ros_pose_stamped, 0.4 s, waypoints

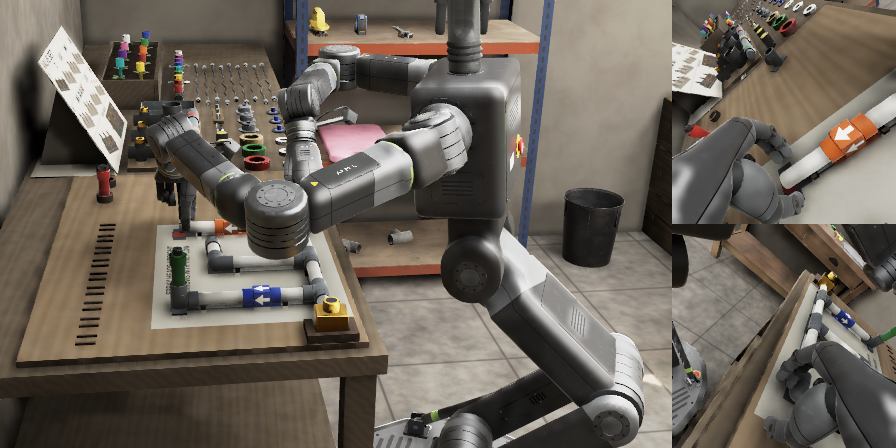R 297 96 898, 0 0 -100, -43 90 0, 42, tips 15 18 124, 24 75 125, 6 75 125, -10 40 66, -21 39 60. L 506 227 903, 0 0 -100, -41 91 0, 42, tips 15 -18 124, 24 -75 125, 6 -76 126, -10 -40 66, -21 -39 60. Base. Camera -215 1700 1571, 26 -89 -38, -96 -29 2
right_pose: {position: {x: 0.2967, y: 0.0955, z: 0.8976}, orientation: {x: 0.220, y: -0.975, z: 0.000, w: 0.002}}
right_gripper: {position: 0.0420}
right_thumb: {thumb_x: 0.0151, thumb_y: 0.0182, thumb_z: 0.1243}
right_index: {index_x: 0.0238, index_y: 0.0752, index_z: 0.1252}
right_middle: {middle_x: 0.0064, middle_y: 0.0752, middle_z: 0.1254}
right_ring: {ring_x: -0.0096, ring_y: 0.0402, ring_z: 0.0660}
right_little: {little_x: -0.0213, little_y: 0.0391, little_z: 0.0596}
left_pose: {position: {x: 0.5064, y: 0.2268, z: 0.9027}, orientation: {x: -0.208, y: 0.978, z: 0.002, w: 0.000}}
left_gripper: {position: 0.0421}
left_thumb: {thumb_x: 0.0148, thumb_y: -0.0184, thumb_z: 0.1245}
left_index: {index_x: 0.0242, index_y: -0.0753, index_z: 0.1251}
left_middle: {middle_x: 0.0064, middle_y: -0.0757, middle_z: 0.1256}
left_ring: {ring_x: -0.0097, ring_y: -0.0402, ring_z: 0.0656}
left_little: {little_x: -0.0210, little_y: -0.0390, little_z: 0.0598}
base: {forward: 0.0000, left: 0.0000, turn_left: 0.000}

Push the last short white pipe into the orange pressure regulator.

right_pose: {position: {x: 0.2968, y: 0.0953, z: 0.8976}, orientation: {x: 0.217, y: -0.976, z: 0.000, w: 0.001}}
right_gripper: {position: 0.0422}
right_thumb: {thumb_x: 0.0152, thumb_y: 0.0183, thumb_z: 0.1243}
right_index: {index_x: 0.0237, index_y: 0.0752, index_z: 0.1252}
right_middle: {middle_x: 0.0059, middle_y: 0.0752, middle_z: 0.1254}
right_ring: {ring_x: -0.0096, ring_y: 0.0402, ring_z: 0.0661}
right_little: {little_x: -0.0211, little_y: 0.0390, little_z: 0.0587}
left_pose: {position: {x: 0.5233, y: 0.2572, z: 0.9110}, orientation: {x: -0.217, y: 0.973, z: -0.019, w: -0.076}}
left_gripper: {position: 0.0425}
left_thumb: {thumb_x: 0.0148, thumb_y: -0.0176, thumb_z: 0.1244}
left_index: {index_x: 0.0242, index_y: -0.0754, index_z: 0.1251}
left_middle: {middle_x: 0.0064, middle_y: -0.0757, middle_z: 0.1255}
left_ring: {ring_x: -0.0099, ring_y: -0.0402, ring_z: 0.0654}
left_little: {little_x: -0.0207, little_y: -0.0389, little_z: 0.0598}
base: {forward: 0.0000, left: 0.0001, turn_left: 0.000}
